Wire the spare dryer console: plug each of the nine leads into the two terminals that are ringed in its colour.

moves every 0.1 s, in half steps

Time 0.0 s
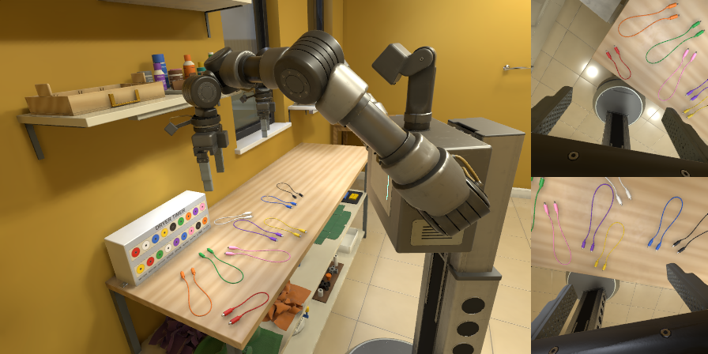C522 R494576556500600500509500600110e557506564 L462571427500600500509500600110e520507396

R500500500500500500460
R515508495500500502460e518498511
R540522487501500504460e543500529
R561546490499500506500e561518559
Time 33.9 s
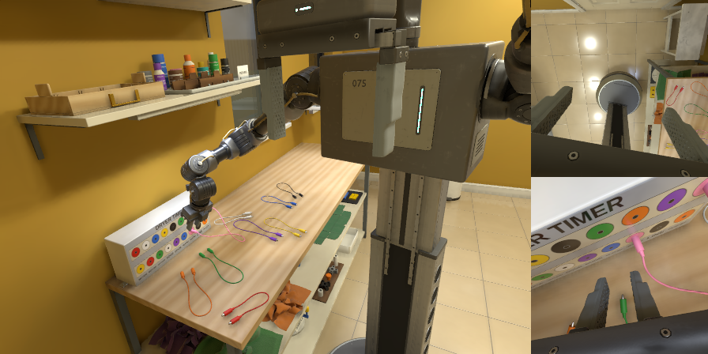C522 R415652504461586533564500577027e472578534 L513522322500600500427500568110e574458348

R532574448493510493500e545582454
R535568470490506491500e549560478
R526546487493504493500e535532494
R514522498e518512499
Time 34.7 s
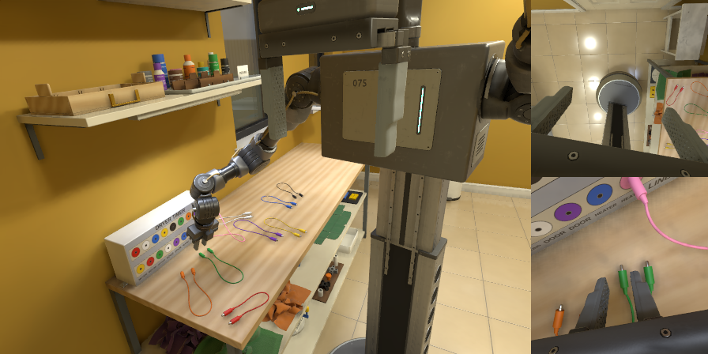C522 R422666496468590530568500573027e481592527 L514522322500600500427500568110e574458347

R500512500500502500500e508506501
R502528502500504500500e514512498
R502540502500506500500e512510496
R502542500500506500500e501504496
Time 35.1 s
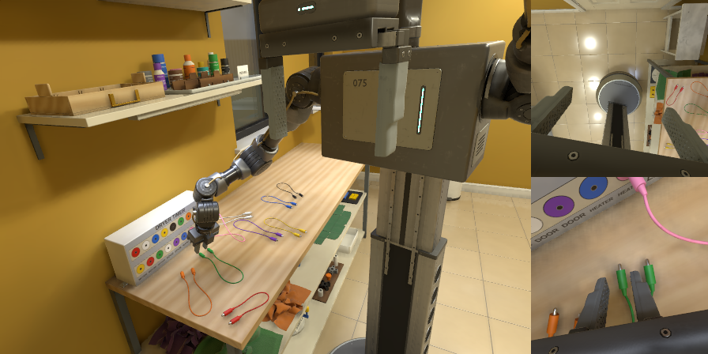C522 R422671496469590531570500571027e483594527 L514522322500600500427500568110e574458347

R500536500500506500500
R500526500498504502500
R500514500498502502500
hold
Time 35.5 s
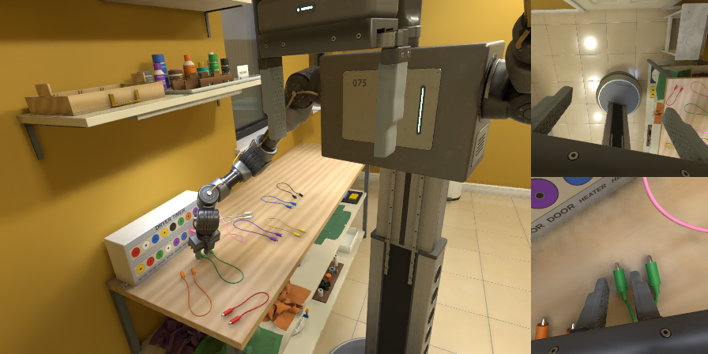C522 R422677496469590532572500569027e482594526 L514522322500600500427500568110e574458347

hold
hold
hold
R500500500500500500473
hold
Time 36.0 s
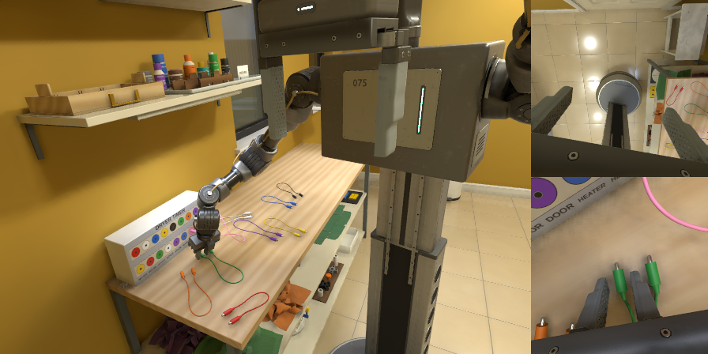C522 R422678496469590531572501569027e482594526 L514522322500600500427500568110e574458347

hold
hold
hold
hold
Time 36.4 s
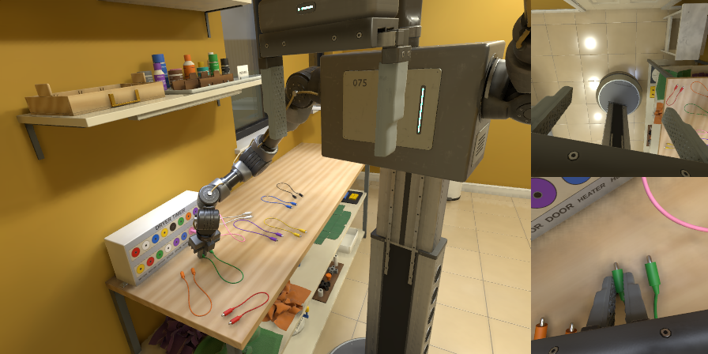C522 R422678497469590531572501569011e482593526 L514522322500600500427500568110e574458347

R500488498
R499462494e523522492
R487438484500494500500e534538474
R464426466502482500500e510534454
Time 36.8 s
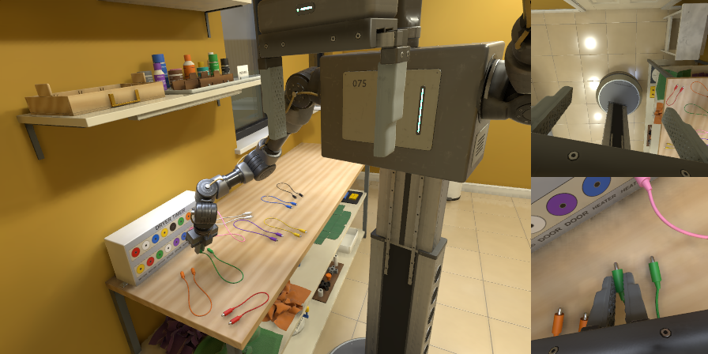C522 R420669494468590530570501571011e486597524 L514522322500600500427500568110e574458348

R436428446502474500500e468510444
R417440431502468500500e436484448
R411466432500468498500
R413498454500472500500
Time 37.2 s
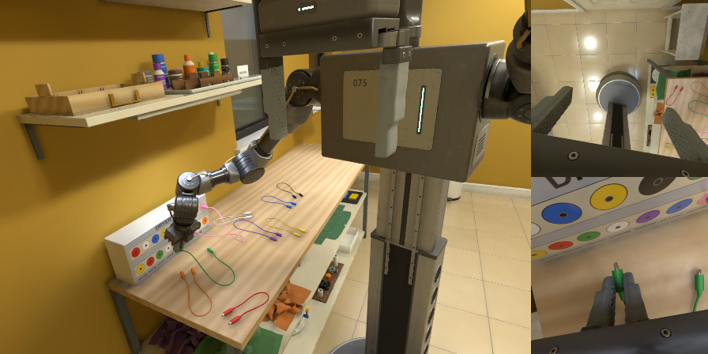C522 R403659481463590523553499585011e476596514 L514522322500600500427500568110e574458347

R424524480498482500500
R448534503
R469528511498496502500
R489516508
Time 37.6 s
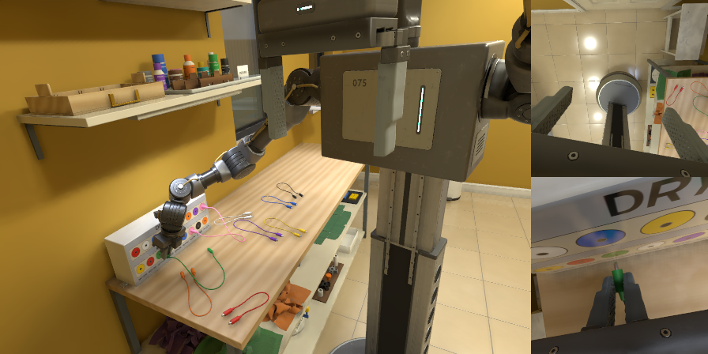C522 R393665481462590521548500588011e468590512 L514522322500600500427500568110e574458347

hold
hold
hold
R495502505
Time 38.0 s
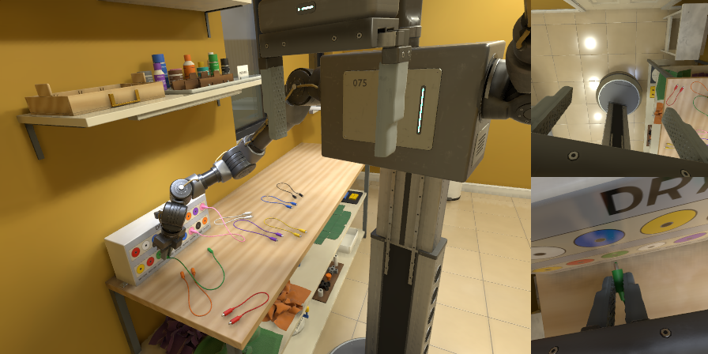C522 R393665481461590521547500588011e468590513 L514522322500600500427500568110e574458347

R491502508500502498500
R489502508
R489500506
R489498506
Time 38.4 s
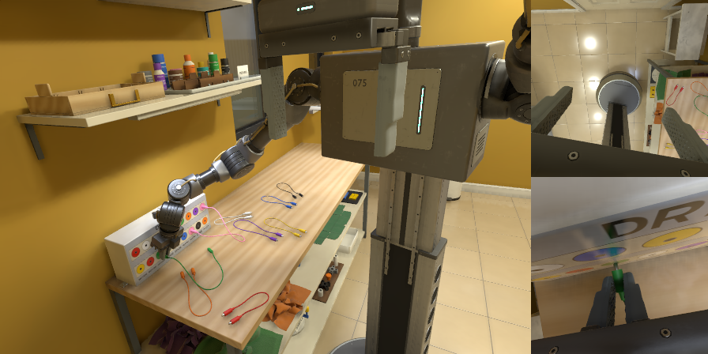C522 R391666483463590521548500588012e467589512 L514522322500600500427500568110e574458347

R487498506
R485498509
R483498509
R480498512
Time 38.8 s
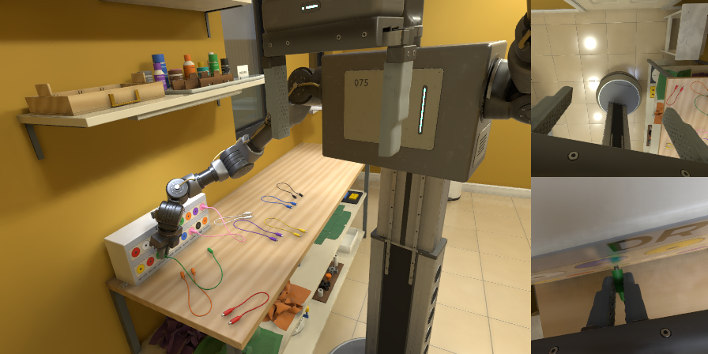C522 R391666483464591520548500588011e466588511 L515522322500600500427500568110e574458347

R476498512
R478498512501500504500
hold
R487498506
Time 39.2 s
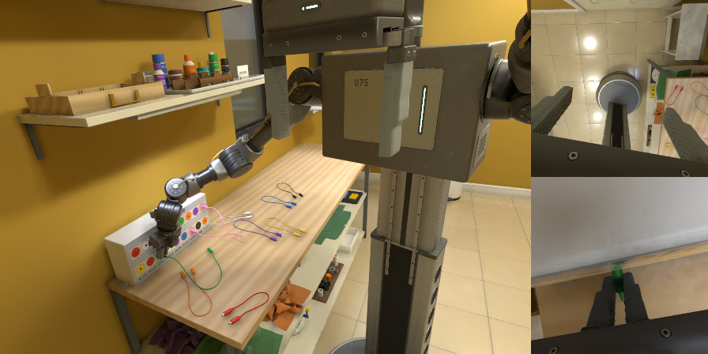C522 R390666484464591520547500588011e465588511 L515522322500600500427500568110e574458347

R492498503
R498498500
R502498498
hold
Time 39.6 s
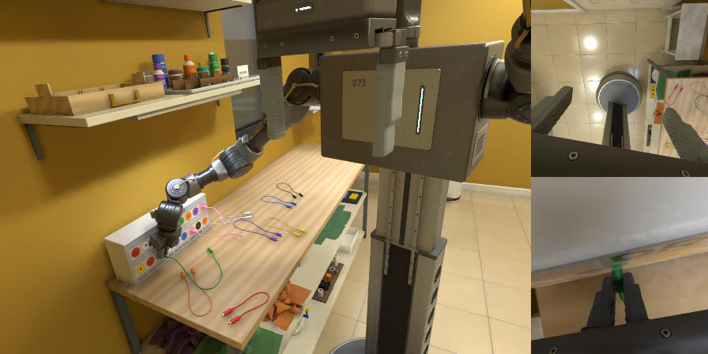C522 R390666484463591520548500588011e466588512 L513522322500600500427500568110e574458347

R502498500
hold
hold
hold
R502498500500500500515
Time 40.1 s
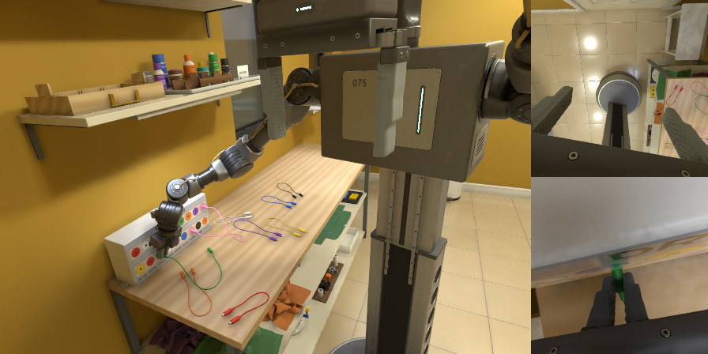C522 R390666484462590520548500588011e466588512 L514522322500600500427500568110e574458347

hold
hold
hold
hold
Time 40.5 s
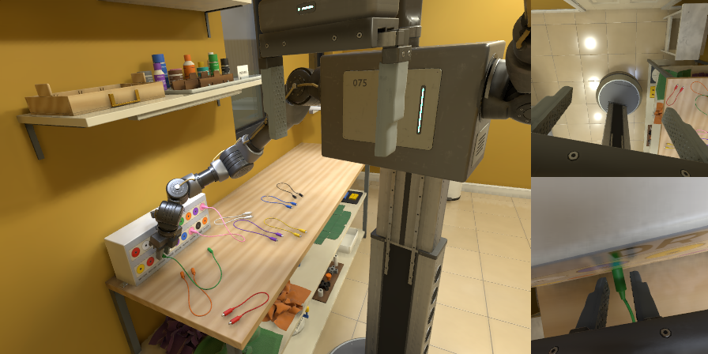C522 R390666483462590520548500588026e466588512 L514522322500600500427500568110e574458347

hold
R508486497
R521462492
R540438499502504502500e517508519
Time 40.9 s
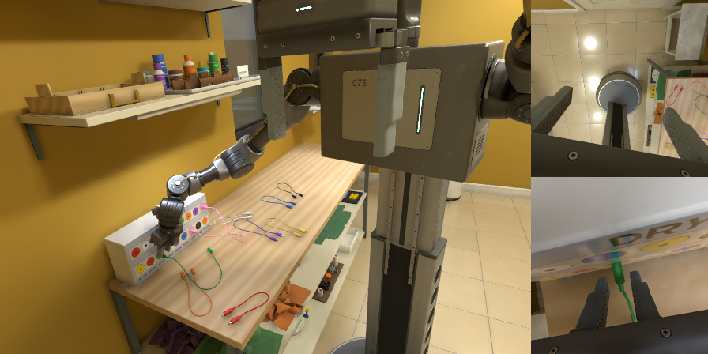C522 R393661483462590520548500588026e467589513 L514522322500600500427500568110e574458347

R562424516505512507500e536522518
R568428531506516509500e547540504
R558446533506516509500e565568467
R544462531505514507500e589592428
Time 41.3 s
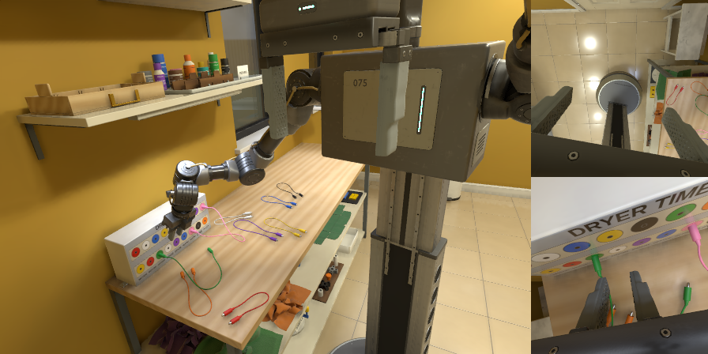C522 R405647488458587527556501583026e476597513 L514521322500600500427500568110e574458347

R546472533505514505500e599590412
R558476541502516500500e595576401
R575482548497522492500e593562387
R588502552489524482500e581544389
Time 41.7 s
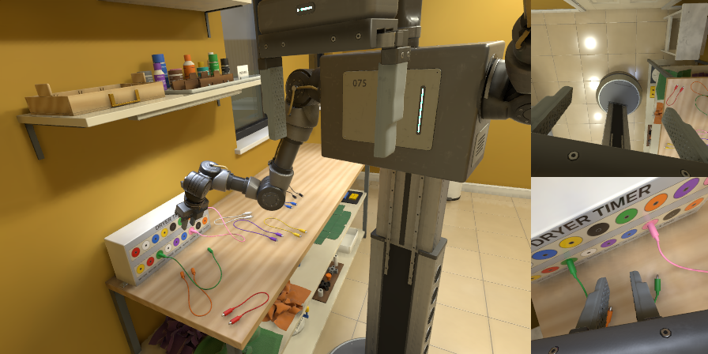C522 R417643497464588530566501575026e496613492 L514522322500600500427500568110e574458347

R585540547475522470500e556524409
R570576533468518465500e527510443
R543596515475512474500
R519594505488506488500
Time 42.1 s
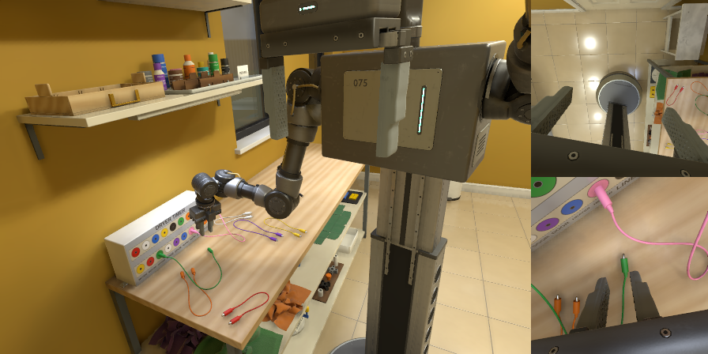C522 R429658502485598516574500567026e504617481 L514522322500600500427500568110e574458347

R507574503497502496500
R504550501
R502526500
R502508498
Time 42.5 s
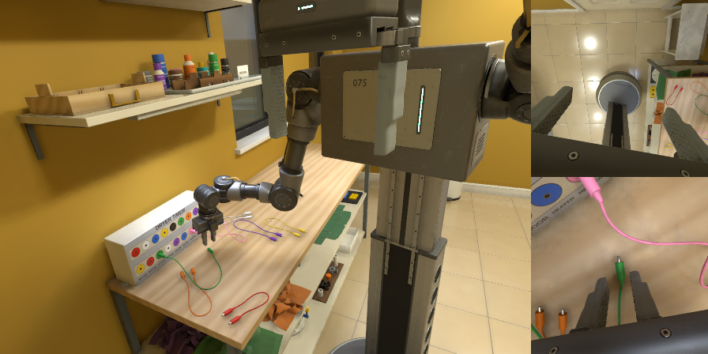C522 R430667503486598516574500567026e508616495 L514521322500600500427500568110e574458347

hold
hold
R498514502500506500500
R497530505500514500500
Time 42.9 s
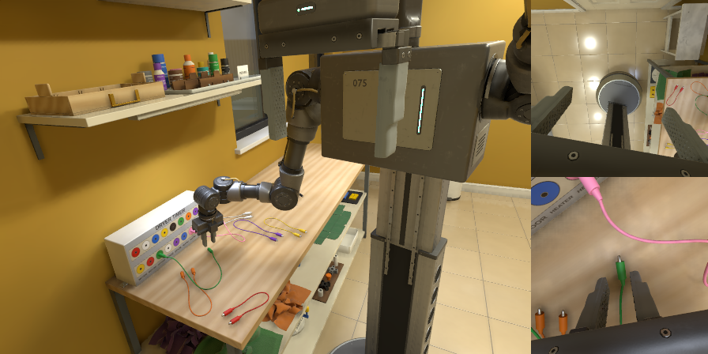C522 R430669503486598516576500565026e508616496 L514522322500600500427500568110e574458347

R497542507500514500500
R499544504500510500500
R500538502
R500526500
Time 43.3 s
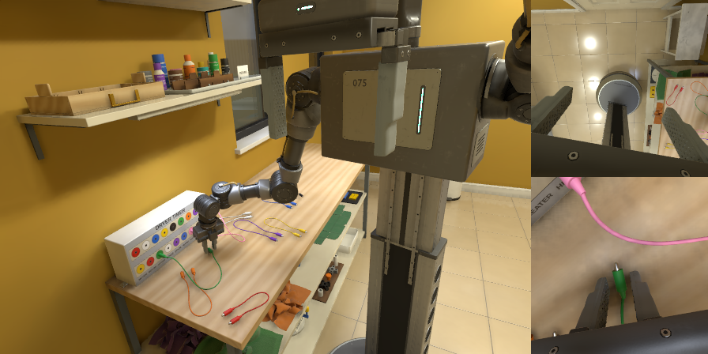C522 R429678504488598517580499560026e507614506 L514522322500600500427500568110e574458347

hold
hold
hold
hold
R500500500500502500473
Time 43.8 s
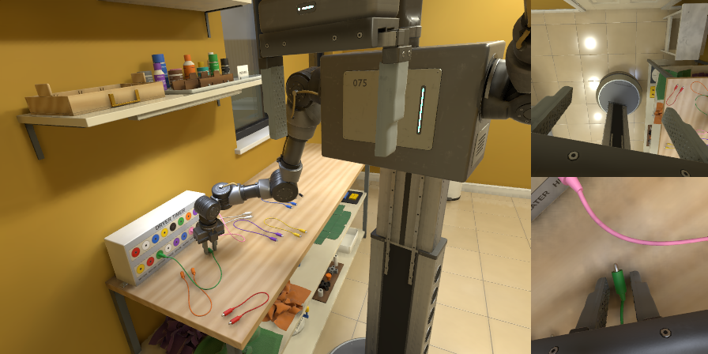C522 R429678504487598517580500560026e507613507 L514522322500600500427500568110e574458347

hold
hold
hold
R500494498
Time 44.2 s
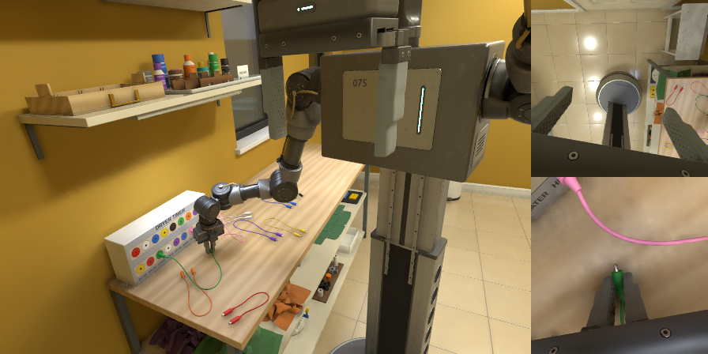C522 R429678504488598517581500559011e507613507 L514522322500600500427500568110e574458347

R500468498500498500500
R500434498
R498400498
R494380499e462508356
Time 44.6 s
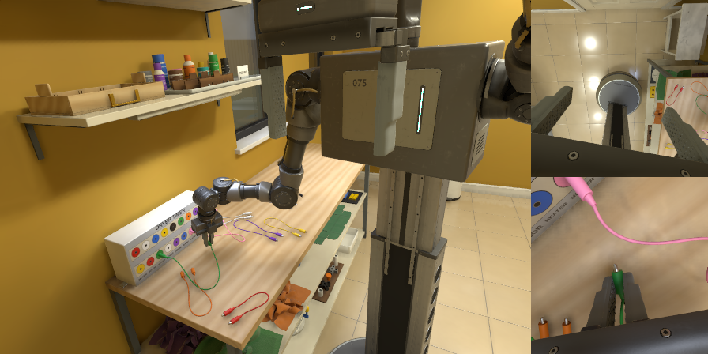C522 R429666504487598516580501560011e507616494 L514522322500600500427500568110e574458347

R483374505502498500500e433488365
R469384509502492498500
R454410514502468498500
R444444516502444500500
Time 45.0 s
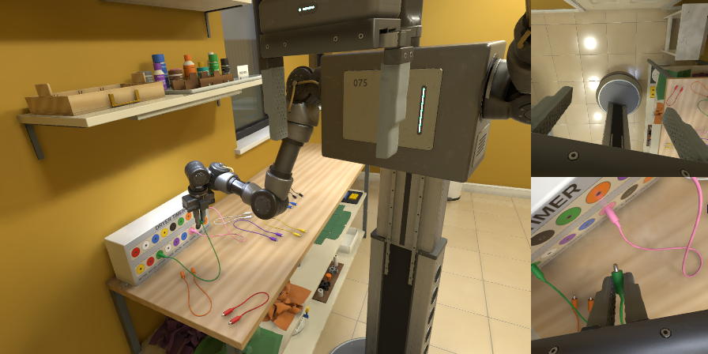C522 R423643504486598515574500568011e492612472 L514522322500600500427500568110e574458347

R441488522500442500500
R441524524500456500500
R451540522500474500500
R466538516
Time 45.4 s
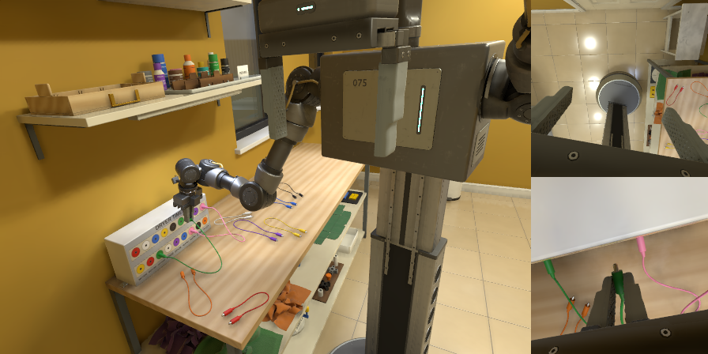C522 R411645509482598510548499588011e484609483 L514522322500600500427500568110e574458347

R483524509
hold
hold
hold
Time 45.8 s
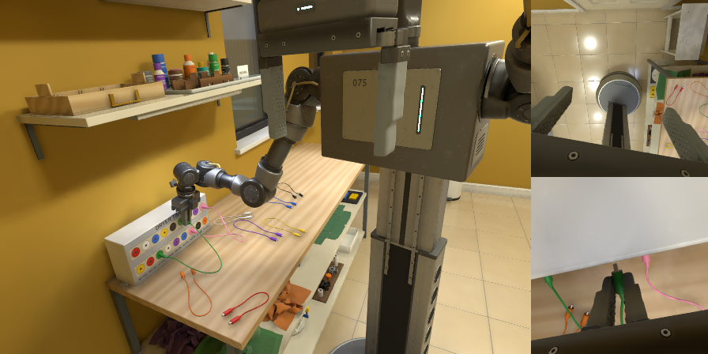C522 R409648510482598510547500588011e485608488 L514522322500600500427500568110e574458347

hold
R498500502
R495500505
R491500506
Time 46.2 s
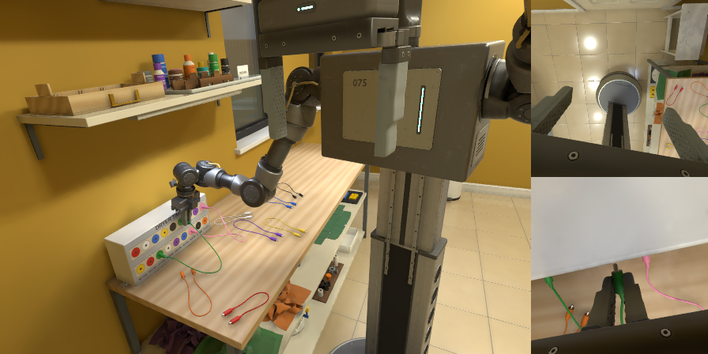C522 R409648511482598510547500588011e484608489 L514522322500600500427500568110e574458347

R489500506
R489500506
R489500506
R489498506
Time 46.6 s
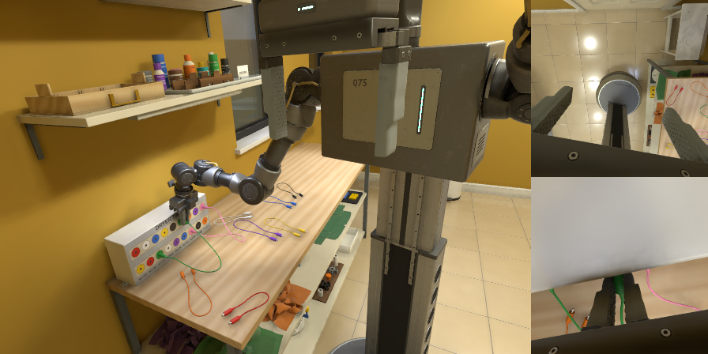C522 R407649512482598510547500588011e483607492 L514522322500600500427500568110e574458347

R487498506
R483498509
R481498509
R485498509
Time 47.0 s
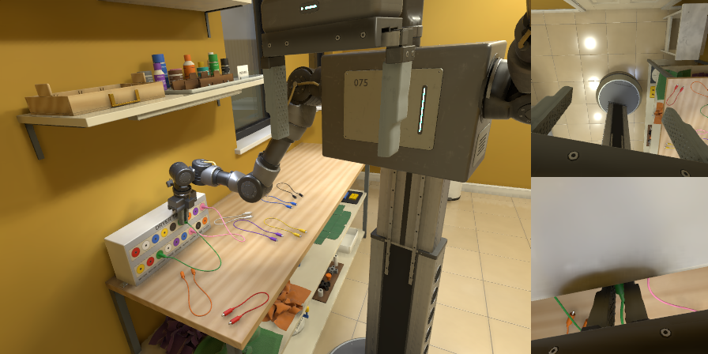C522 R405649513483598509547500588011e481606493 L514522322500600500427500568110e574458347

R487498506
R490498504
R494498501
R500498500
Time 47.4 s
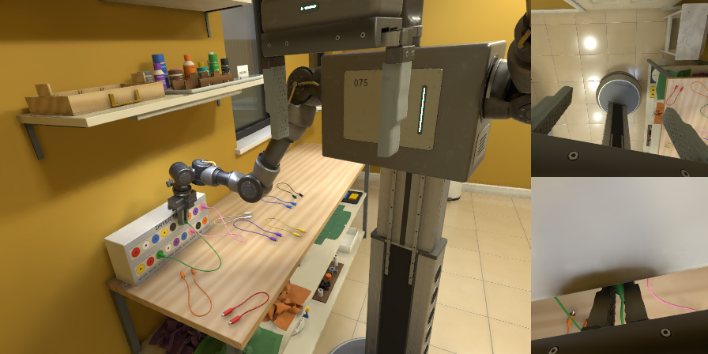C522 R405649513483598510547500588011e482606493 L514522322500600500427500568110e574458347

R504498497
hold
hold
hold
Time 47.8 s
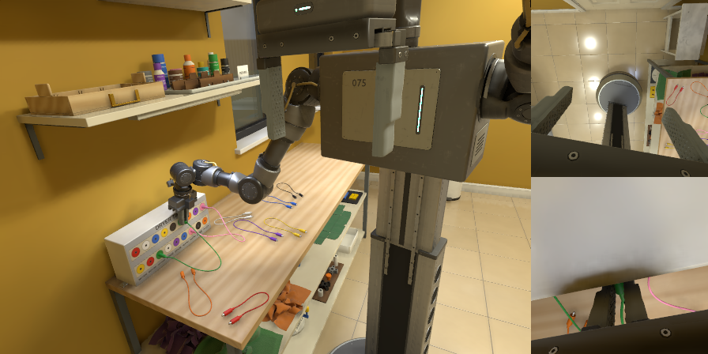C522 R405649513482598510547500588011e483607493 L513522322500600500427500568110e574458347

R502498500
hold
hold
hold
hold
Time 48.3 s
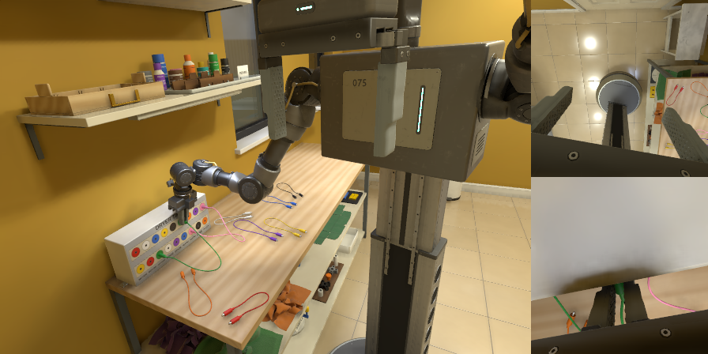C522 R405649513482598510547500588011e483607493 L514522322500600500427500568110e574458347

hold
hold
hold
R500500500500500500515
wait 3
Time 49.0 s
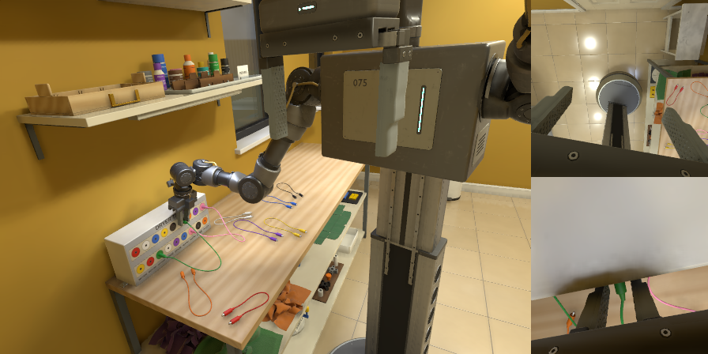C522 R405649513482598510547500588026e483607493 L514522322500600500427500568110e574458347

hold
hold
R504492497
R514470489
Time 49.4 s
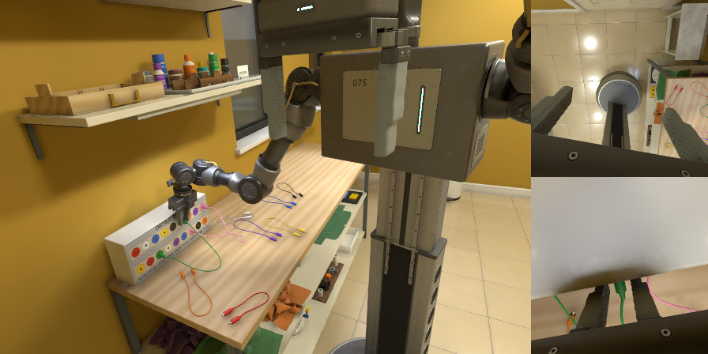C522 R406648512482598510547500588026e482607492 L514522322500600500427500568110e574458347

R522454474503504504500
R523460441508516513500
R518478412514526520500
R511498397518532525500
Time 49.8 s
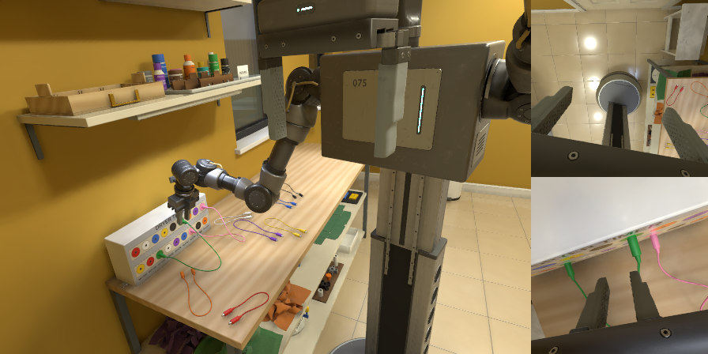C522 R409641499474594520558499581026e488611483 L514522322500600500427500568110e574458347

R505514396520534525500e529508578
R505526400520536523500e488486575
R504530402520538523500e457472544
R505540412519544519500
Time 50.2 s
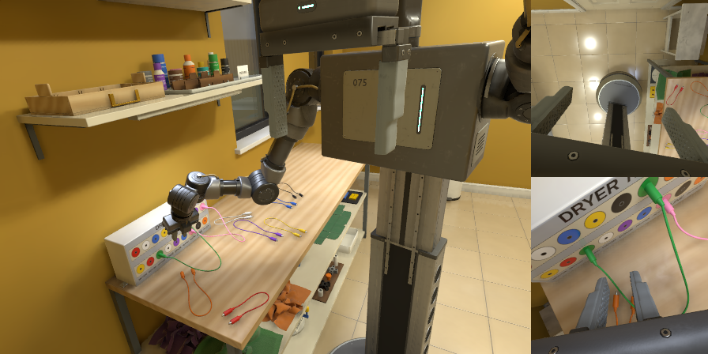C522 R410646478467584542578500563026e488609496 L514521323500600500427500568110e574458347

R508550428518550513500
R506566454513538508500
R503580479507520505500
R502576498
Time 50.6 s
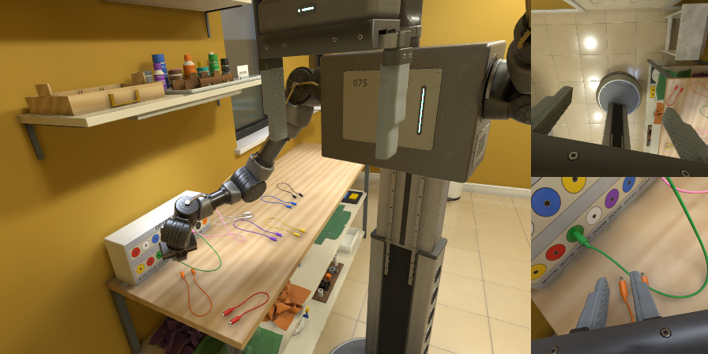C522 R411660470474578557590499543026e476603492 L514522322500600500427500568110e574458347

R501558504
R500534502
hold
hold
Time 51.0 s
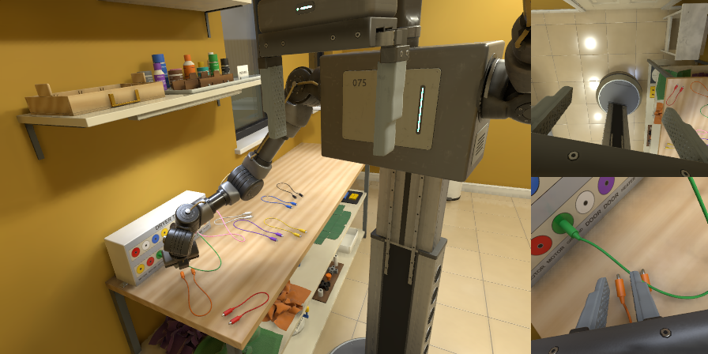C522 R411666470474579556590500543026e474601492 L514522322500600500427500568110e574458347

hold
hold
R498516500500502500500
R495532497500504500500
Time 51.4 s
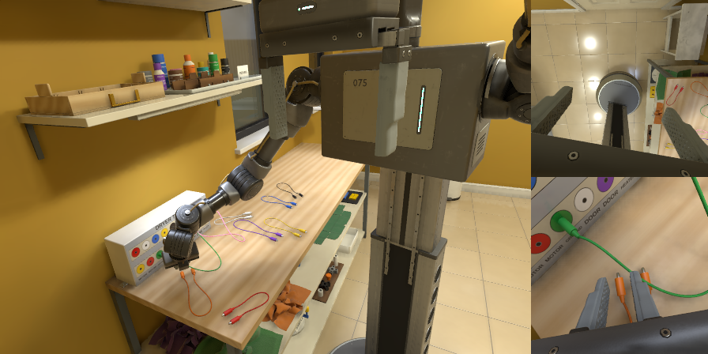C522 R411668470474579556591500542026e474601491 L514522322500600500427500568110e574458347

R493542495
R495544497498502500500
R498536498
R500524500
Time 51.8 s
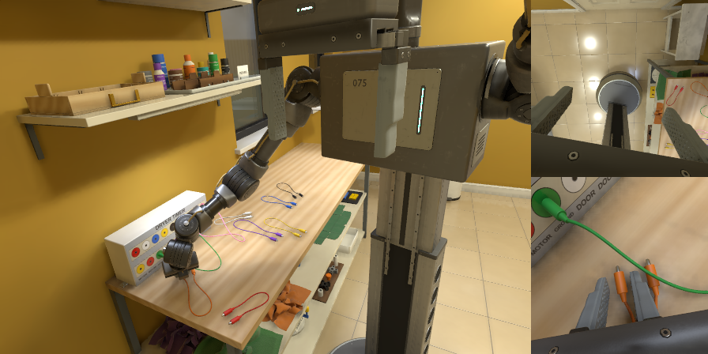C522 R410676469475579556591500541026e471599488 L514522322500600500427500568110e574458347

R500512500500500500500
hold
hold
hold
R502500500500500500474
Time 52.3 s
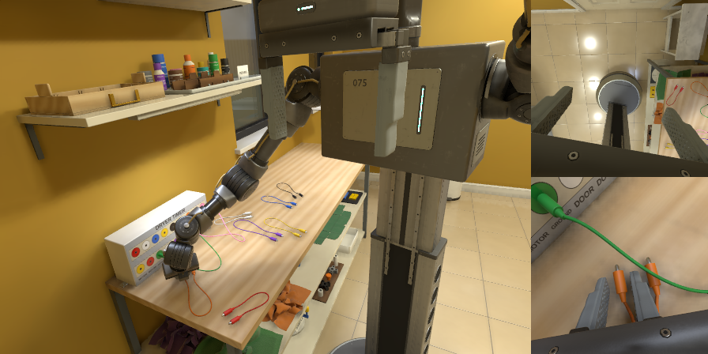C522 R410677469475579556591500541026e470599487 L514522322500600500427500568110e574458347

hold
hold
hold
hold
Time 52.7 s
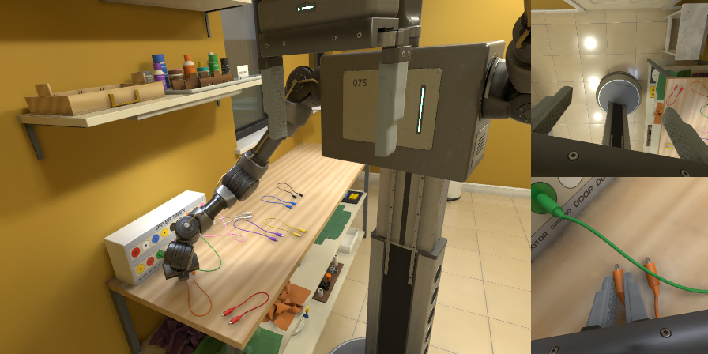C522 R410677469475579556591500541011e470599487 L514522322500600500427500568110e574458347

hold
R500482500
R500454498
R500420500
